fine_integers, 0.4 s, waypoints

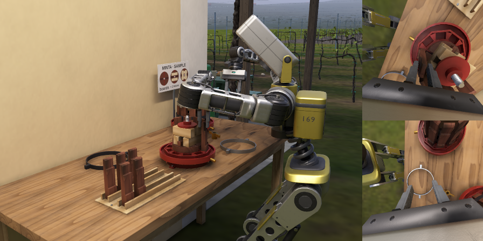R 300 -195 272, 1 32 -95, 100 0 1, 48. L 365 48 178, 0 0 -100, 100 5 0, 23. Base. Camera -100 1476 598, 36 -90 -26, -93 -37 -1
29968,-19490,27174,-20496,-20506,-3392,4829,36548,4800,17751,-21656,-22700,-39,2296,0,0,0

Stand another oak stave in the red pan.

29962,-19480,27201,-20497,-20507,-3393,4829,36547,4808,19517,-21689,-22730,1,2296,1,1,0
